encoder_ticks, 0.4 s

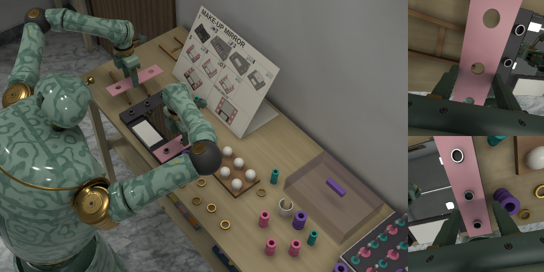R joints 131 23 -107 103 135 -93 103, 514 -70 87, 1 0 -100, 0 -100 0, 54. L joints 132 55 -108 110 139 -98 79, 520 242 105, -1 -14 -99, -4 -99 14, 57. Torso joints 149. Base. Camera -55 -940 1438, 37 48 -79, 79 -61 0
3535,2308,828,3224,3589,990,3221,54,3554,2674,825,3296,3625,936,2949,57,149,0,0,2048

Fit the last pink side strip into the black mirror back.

3615,2490,779,3351,3615,967,3291,42,3486,2608,849,3342,3542,1086,3025,48,149,0,0,2048
